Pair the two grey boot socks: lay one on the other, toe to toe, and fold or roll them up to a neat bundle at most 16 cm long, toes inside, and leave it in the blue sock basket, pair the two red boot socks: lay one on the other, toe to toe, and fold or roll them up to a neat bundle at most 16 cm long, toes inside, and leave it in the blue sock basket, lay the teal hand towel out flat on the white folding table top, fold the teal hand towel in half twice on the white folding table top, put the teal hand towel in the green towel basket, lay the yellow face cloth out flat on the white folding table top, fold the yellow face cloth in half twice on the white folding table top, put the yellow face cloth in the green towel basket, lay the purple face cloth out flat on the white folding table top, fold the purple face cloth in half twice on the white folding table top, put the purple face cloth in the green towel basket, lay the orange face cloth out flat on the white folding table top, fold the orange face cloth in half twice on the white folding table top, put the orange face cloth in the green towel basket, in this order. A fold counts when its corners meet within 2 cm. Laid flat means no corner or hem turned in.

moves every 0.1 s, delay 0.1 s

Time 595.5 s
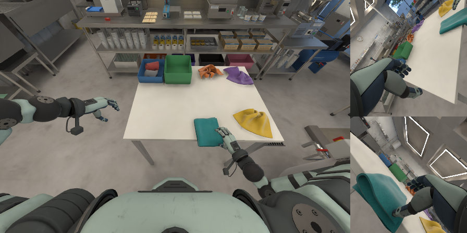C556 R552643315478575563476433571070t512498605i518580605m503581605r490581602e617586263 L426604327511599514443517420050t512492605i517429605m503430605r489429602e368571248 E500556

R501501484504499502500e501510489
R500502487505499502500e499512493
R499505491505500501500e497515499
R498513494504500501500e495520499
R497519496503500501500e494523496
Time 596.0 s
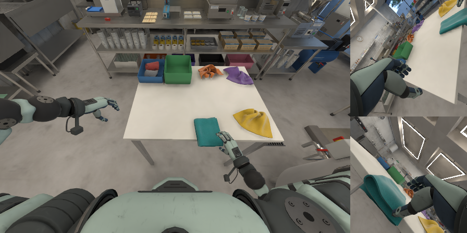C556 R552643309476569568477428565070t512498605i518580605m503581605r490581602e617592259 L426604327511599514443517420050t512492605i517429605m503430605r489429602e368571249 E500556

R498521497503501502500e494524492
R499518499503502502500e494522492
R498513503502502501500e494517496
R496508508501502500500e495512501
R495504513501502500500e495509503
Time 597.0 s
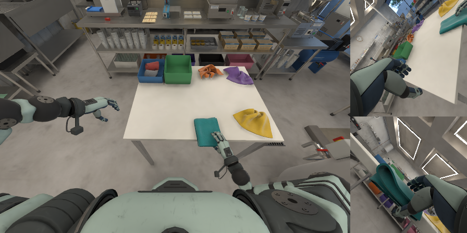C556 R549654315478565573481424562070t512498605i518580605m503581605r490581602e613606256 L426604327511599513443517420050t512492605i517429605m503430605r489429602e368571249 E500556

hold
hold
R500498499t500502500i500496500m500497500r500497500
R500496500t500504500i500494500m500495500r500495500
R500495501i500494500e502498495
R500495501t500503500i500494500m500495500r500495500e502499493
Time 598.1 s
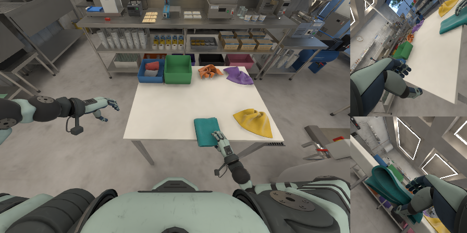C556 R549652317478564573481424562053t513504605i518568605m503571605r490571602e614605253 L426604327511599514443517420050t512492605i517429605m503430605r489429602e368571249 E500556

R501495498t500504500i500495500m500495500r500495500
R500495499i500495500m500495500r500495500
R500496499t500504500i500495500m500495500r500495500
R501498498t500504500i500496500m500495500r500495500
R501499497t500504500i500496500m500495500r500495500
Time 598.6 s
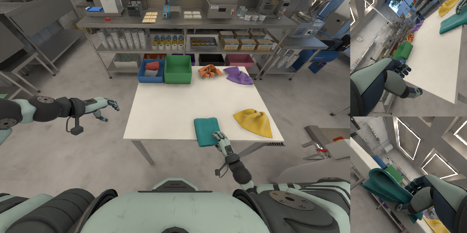C556 R549650316478564573481424562041t513508605i518561605m503563605r490564602e615604252 L426604327511599514443517420050t512492605i517429605m503430605r489429602e368571249 E500556

R501499497t500505500i500496500m500495500r500495500
Rt500505500i500496500m500495500r500495500
R501499498t500506500i500495500m500495500r500495500
R501499497t500506500i500495500m500495500r500495500
Rt500506500i500495500m500495500r500495500
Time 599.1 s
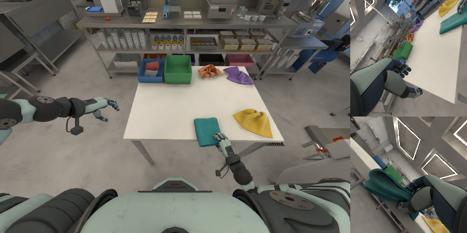C556 R549649315478564573481424562028t513515605i518555605m503556605r490556602e615603252 L426604327511599514443517420050t512492605i517429605m503430605r489429602e368571249 E500556

R500500498t500506500i500495500m500494500r500495500
R500500498t500507500i500495500m500494500r500495500
R501500498t500507500i500494500m500494500r500495500
R501500498t500507499i500494499m500494499r500495500
R501501498t500508499i500493499m500493499r500494500
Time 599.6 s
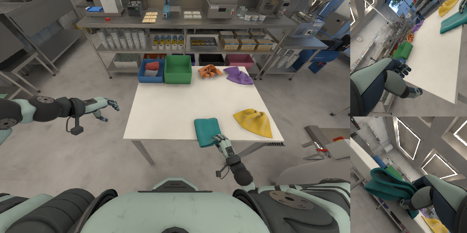C556 R550649315478564573481424562015t513522605i518549606m503549606r490549602e615603252 L426604327511599514443517420050t512492605i517429605m503430605r489429602e368571249 E500556

Rt500504499i500492499m500493499r500494500
R500501498i500494499m500493499r500494499
Rt500506499i500497499m500496499r500493499
R501501498t501516496i499492497m501495497
Rt502525493i498488495m501493496
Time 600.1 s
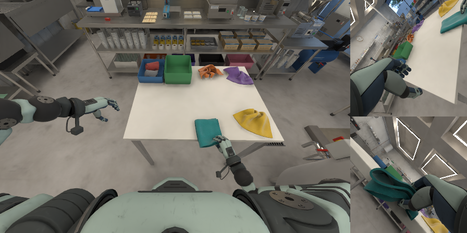C556 R550649314478564573481423561013t513520606i518546606m503544607r489542603e615603252 L426604327511599514443517420050t512492605i517429605m503430605r489429602e368571249 E500556

R501500498t503530489i498484493m501491495
Rr501494497
hold
hold
Rt502527490
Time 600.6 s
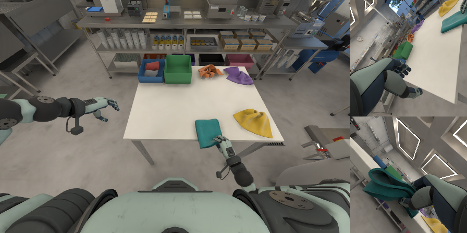C556 R550649314478564573481423561008t513524605i520545606m503544606r488541603e615603251 L426604327511599514443517420050t512492605i517429605m503430605r489429602e368571249 E500556

hold
R500500499
R500497500m501491495
R500494501
R500490502500501501500
R500487503
R499486504
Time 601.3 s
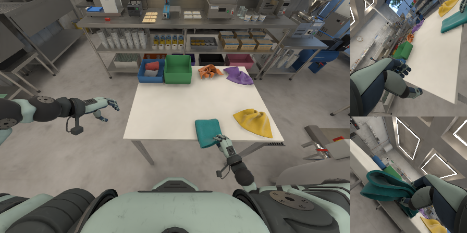C556 R550646315478564573482423562007t513524605i520545606m504544606r488541603e616602251 L426604327511599514443517420050t512492605i517429605m503430605r489429602e368571249 E500556

R499485505
R499486506
R499486507
R498487508
R498488508
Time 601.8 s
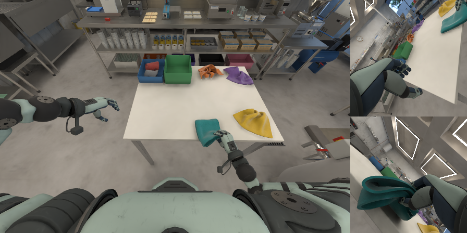C556 R549639318478564573482423562007t513524605i520545606m504544606r488541603e617598252 L426604327511599514443517420050t512492605i517429605m503430605r489429602e368571249 E500556

R499491507
R499494505
R499496503
hold
hold
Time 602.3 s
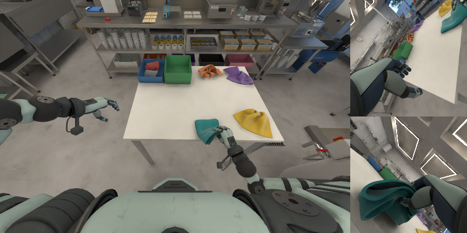C556 R548636321478564573482423562007t513524605i520545606m504544606r488541603e617597252 L426604327511599514443517420050t512492605i517429605m503430605r489429602e368571249 E500556

hold
R501497501
R500493503
R500487507499500500500
R500483511498500499500
R499479514498499499500
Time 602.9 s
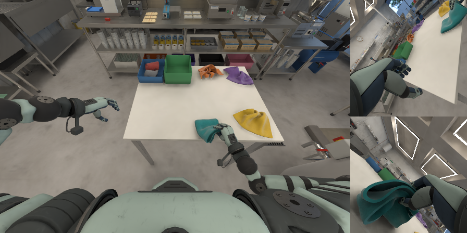C556 R548632324478565573482424562007t513524605i520545606m504544606r488541603e618595253 L426604327511599514443517420050t512492605i517429605m503430605r489429602e368571249 E500556

R499477516
R498475518498500500500t502527490
R498476518497500499500
R498476518497499499500
R498476519497499499500
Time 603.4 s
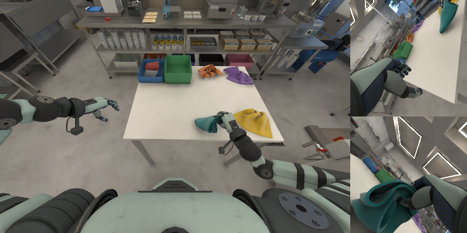C556 R548621333479568570480427565007t513524605i520545606m504544606r488540603e620587253 L426604327511599514443517420050t512492605i517429605m503430605r489429602e368571248 E500556

R497476519497500499500
R496476519497500499500
R494477518497500500500
R493477517497500500500i496485494
R491475517498500499500
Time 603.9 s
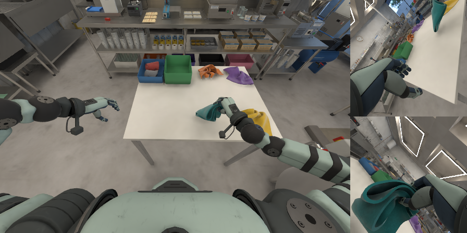C556 R546609344480572566479431569007t513524605i520544606m504543606r488540603e620581255 L426604326510599514443517420050t512492605i517429605m503430605r489429602e368571248 E500556

R491476517498501499500e496496519
R491476516497501499500t502528489i496485493
R491476516497501499500t502530489i496484493m500490496
R491477517498501499500
R490479517498501499500i499483493m501491496
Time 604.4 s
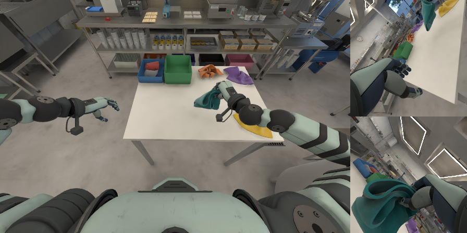C556 R541596353482575564480434572007t512524605i516544606m502542606r489539602e617577265 L426604326510599514443517420050t512492605i517429605m503430605r489429602e368571248 E500556

R489480517498501499500
R489481518498501500500
R488482518498502500500
R487482518498502499500m502491496
R486483518498502499500e480490529
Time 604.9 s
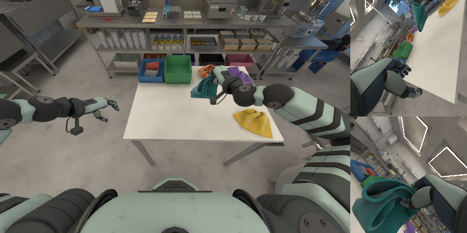C556 R536586363484577562481436575007t512523606i518543606m502541606r489539602e611571279 L426604326510599514443517420050t512492605i517429605m503430605r489429602e368571248 E500556

R484484519498502499500
R483486519498502499500t503532488
R482486518
R481487518499502500500
R481487518498502500500
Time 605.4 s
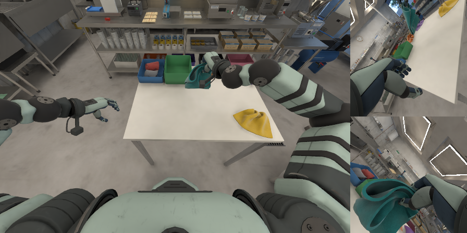C556 R527579374487579559483439577007t512523606i518543606m501541606r489539602e599566292 L426604326511599514443517420050t512492605i517429605m503430605r489429602e368571248 E500556

R482489517
R484490515499502499500
R489493510
R493495505
R498498502
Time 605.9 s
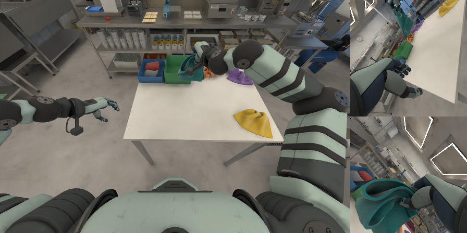C556 R519574382489581558484441579007t512523606i518543606m501541606r489539602e588560301 L426604326511599514443517420050t512492605i517429605m503430605r489429602e368571248 E500556

hold
hold
hold
hold
hold
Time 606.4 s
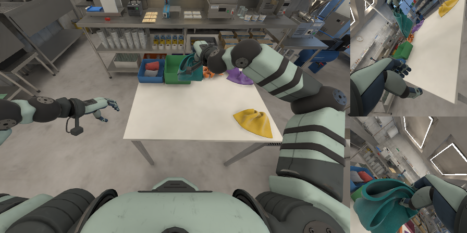C556 R518574382489581558484441579007t512523606i518543606m501541606r489539602e587560301 L426604326511599514443517420050t512492605i517429605m503430605r489429602e368571248 E500556

R502499498
hold
hold
hold
hold
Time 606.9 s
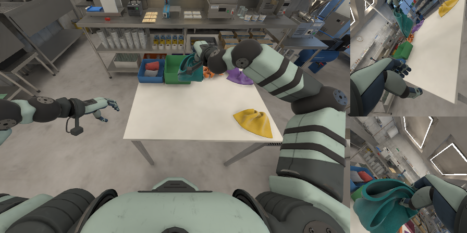C556 R519574382489581558484441579007t512523606i518543606m502541606r489539602e587560301 L426604326511599514443517420050t512492605i517429605m503430605r489429602e368571248 E500556

hold
hold
B502499500
B509498500
B519495500
B530493499
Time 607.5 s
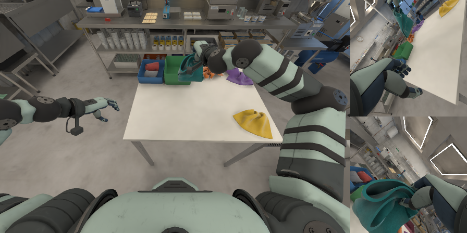C556 R519573383489581558484441579007t512523606i518543606m501541606r489539602e587560302 L426604327511598514443518420050t512492605i517429605m503430605r489429602e368571248 E500556

B540490499
B547488499
B551487499
B553487499
B552487499
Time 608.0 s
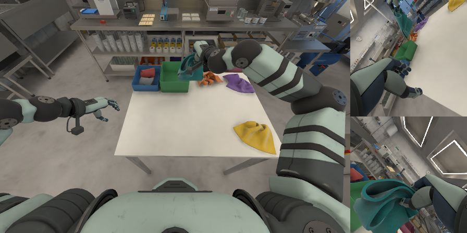C556 R519575383489581558484441579007t512523606i518543606m502541606r489539602e586560298 L426604326511599513443517420050t512492605i517429605m503430605r489429602e367571245 E500556

B550487499
B545489499
B538491499
B529493500
B518495500
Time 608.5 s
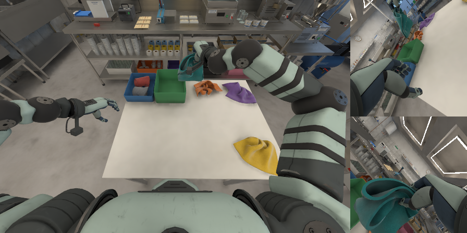C556 R519575382489581558484441579007t512523606i518543606m502541606r489539602e586560298 L426604325510599513443517420050t512492605i517429605m503430605r489429602e367571245 E500556

R500497495500500500500 B508498500
hold
hold
R500499499
hold
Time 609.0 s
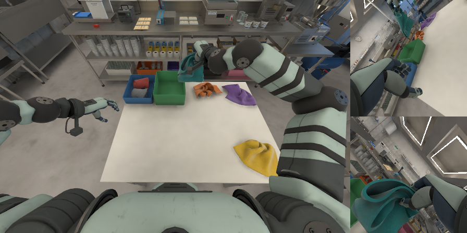C556 R519574382489581558484441579007t512523606i518543606m502541606r489539602e587560302 L426604326511598514443517420050t512492605i517429605m503430605r489429602e368571248 E500556

hold
hold
hold
hold
hold
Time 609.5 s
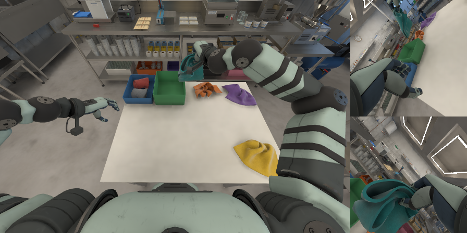C556 R519574382489581558484441580007t512522606i518543606m502541606r489539602e587560301 L426604326511599514443517420050t512492605i517429605m503430605r489429602e368571248 E500556

hold
hold
hold
hold
hold
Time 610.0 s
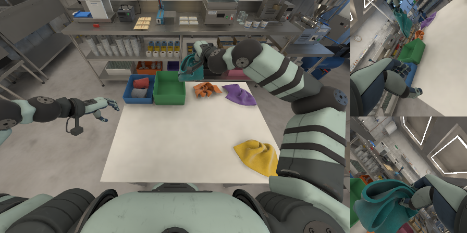C556 R519574382489581558484441580007t512522606i518543606m502541606r489539602e587560301 L426604326511599514443517420050t512492605i517429605m503430605r489429602e368571248 E500556

hold
hold
hold
hold
hold
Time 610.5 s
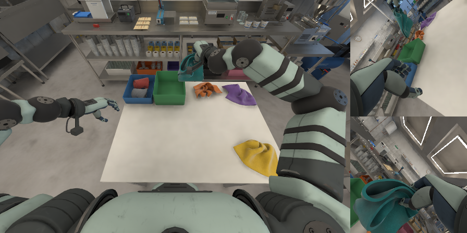C556 R519574382489581558484441580007t512522606i518543606m502541606r489539602e587560301 L426604326511599514443517420050t512492605i517429605m503430605r489429602e368571248 E500556

hold
hold
hold
hold
hold
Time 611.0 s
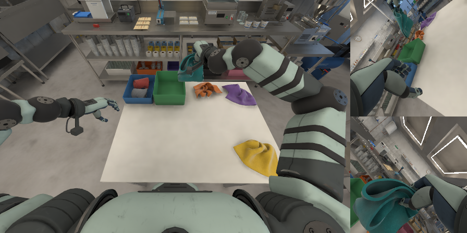C556 R519574382489581558484441580007t512522606i518543606m502541606r489539602e587560301 L426604326511599514443517420050t512492605i517429605m503430605r489429602e368571248 E500556

hold
hold
hold
hold
hold
